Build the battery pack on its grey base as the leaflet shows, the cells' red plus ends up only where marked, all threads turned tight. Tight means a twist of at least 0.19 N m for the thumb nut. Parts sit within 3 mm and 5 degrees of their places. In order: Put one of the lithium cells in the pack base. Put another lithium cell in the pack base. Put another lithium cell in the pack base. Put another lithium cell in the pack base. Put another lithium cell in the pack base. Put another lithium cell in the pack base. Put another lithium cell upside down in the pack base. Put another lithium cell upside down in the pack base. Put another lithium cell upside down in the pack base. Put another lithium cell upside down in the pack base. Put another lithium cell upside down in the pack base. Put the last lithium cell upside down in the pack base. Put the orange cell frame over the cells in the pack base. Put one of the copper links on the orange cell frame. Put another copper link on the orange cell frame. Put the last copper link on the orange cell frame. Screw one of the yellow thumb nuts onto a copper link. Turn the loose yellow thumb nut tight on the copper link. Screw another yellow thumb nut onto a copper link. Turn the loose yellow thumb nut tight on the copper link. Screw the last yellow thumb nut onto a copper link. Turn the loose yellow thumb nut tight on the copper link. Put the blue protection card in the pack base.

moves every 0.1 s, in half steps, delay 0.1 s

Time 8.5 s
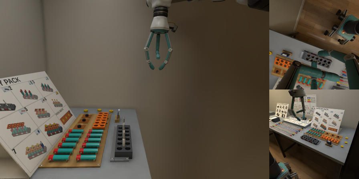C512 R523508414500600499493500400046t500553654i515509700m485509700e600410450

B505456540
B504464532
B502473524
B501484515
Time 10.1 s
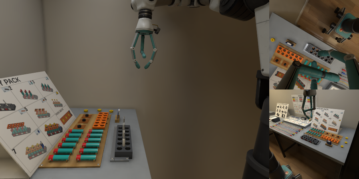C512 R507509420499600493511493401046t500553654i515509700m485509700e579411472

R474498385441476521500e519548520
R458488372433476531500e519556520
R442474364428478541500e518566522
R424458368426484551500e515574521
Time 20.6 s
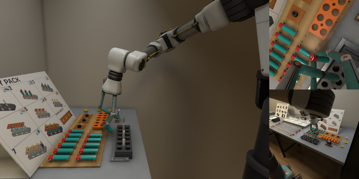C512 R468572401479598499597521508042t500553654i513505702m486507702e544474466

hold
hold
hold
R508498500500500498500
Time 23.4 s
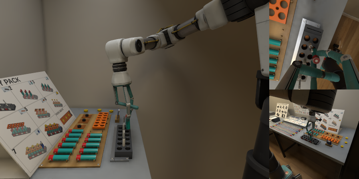C512 R493564402516599498598484487042t500553654i513505702m486507702e543469467

R505506497500500516500
R508508498498500517500
R506508499499500511500
R503512497
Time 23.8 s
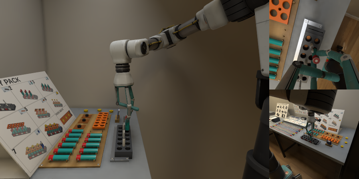C512 R493565402509600498599491487042t500553654i513505702m486507702e546469468

R501514496e500498500
R501520498
R501524498
R503528497
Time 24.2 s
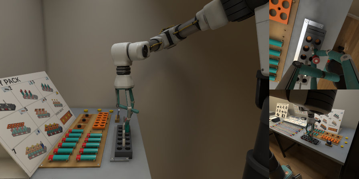C512 R492567402508600498599491487042t500553654i513505702m486507702e546469468

R501528498
R502520500
hold
hold
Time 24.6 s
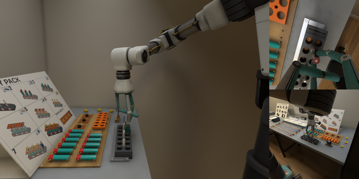C512 R492572402508600497599491487042t500553654i513505702m486507702e545471467

hold
hold
Ri505503500m497502500
Rm496503500
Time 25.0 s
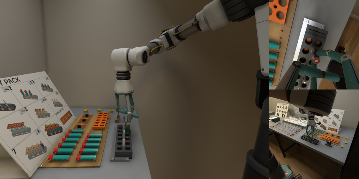C512 R493573402508600497599491487042t500553654i513505702m486507702e545471467

Ri505503499m494503500
Ri502502499m498501499
Ri500501499m500500498
Ri499501499m501500498
Rm501501499
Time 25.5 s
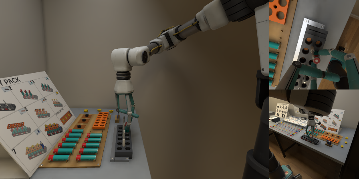C512 R493573402508600497599491487049t500553654i518509700m482509701e546471467

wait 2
R501474498m500500499
R501448498
R497414497
R486400493501498498500
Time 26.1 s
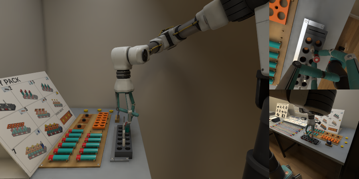C512 R492570402508600497599491487049t500553654i518509700m483510699e546470468

R450424488501494489500
R409464481503488479500
R378500475503484470500e373528412
R363518470502482467500e359532389
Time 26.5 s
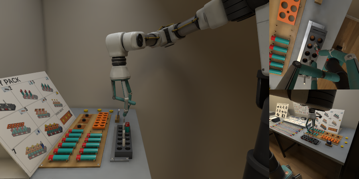C512 R487558401512599498599488490049t500553654i518509700m483510699e541468466

R362526468502482467500
R367532469500482467500
R384550473501482469500
R404568479501484471500
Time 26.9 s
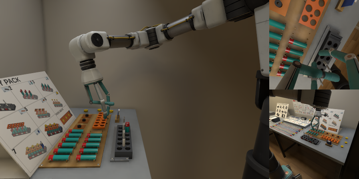C512 R466562397531595501595469499049t500553654i518509700m483510699e518473447

R436576485501488477500
R465570492501492487500
R487550499
R496528501500498500500
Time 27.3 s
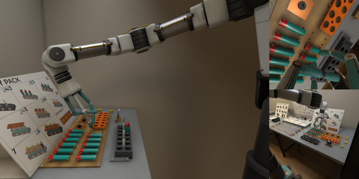C512 R454572394545589503589455507049t500553654i518509700m483510699e505480423

R500512502
hold
hold
hold
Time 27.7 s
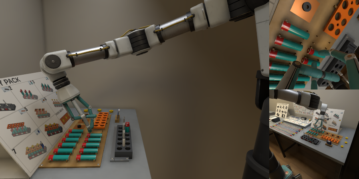C512 R453576394545589503589455507049t500553654i518509700m483510699e504482420

hold
hold
R504512499
R504526499502500500500
R506540499
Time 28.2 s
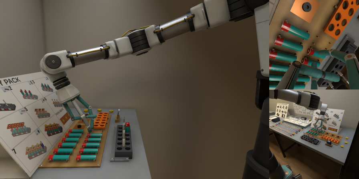C512 R453577394545589503589455507049t500553654i518509700m483510699e504482420

R504540499
R504530499
hold
hold
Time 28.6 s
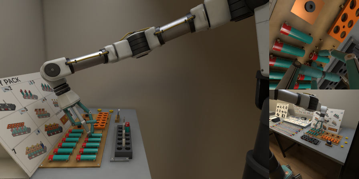C512 R453582395546589504589454507049t500553654i518509700m483510699e504485417

hold
hold
Ri494497500m504498501
Ri495498501
Ri495498500m504497501
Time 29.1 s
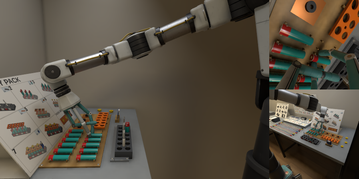C512 R453584395545589504589454507047t500553654i516509700m484509700e504486416

Ri494497500m505497500
Ri493497499
Rm507497499
Ri494498499
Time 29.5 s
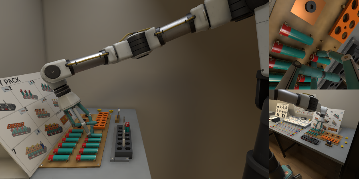C512 R453584395545589504589454507043t500553654i513507701m485508701e504486416

hold
Rm507498499
hold
hold
R503476497
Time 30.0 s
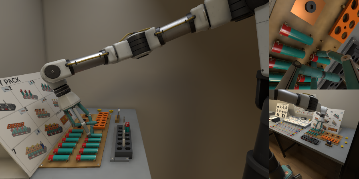C512 R453584395545589504589454507043t500553654i513507702m485507702e504486416

R506454499501500504500e499476529
R515438502499500515500e522464581
R529436507498500527500e544460619
R542442510497500538500
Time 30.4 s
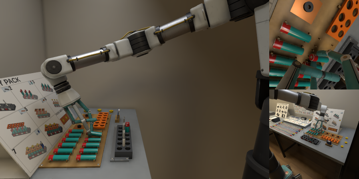C512 R453579395544590504590456507042t500553654i513506702m486507702e505483421

R555454513494500551500
R565466513494500559500
R576480514493500570500
R581490513492500576500
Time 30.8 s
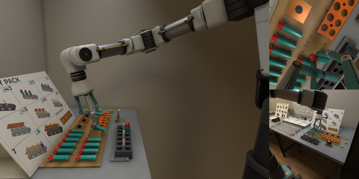C512 R458573397520598503598480508042t500553654i513506702m486507702e518477445

R577498510491498570500
R565500503492498558500
R543498498493498539500
R523498494495498522500
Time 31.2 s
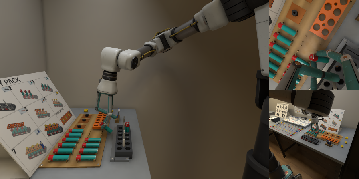C512 R467572400482598500598518508042t500553654i513506702m486507702e540475464

R509498496
hold
hold
hold
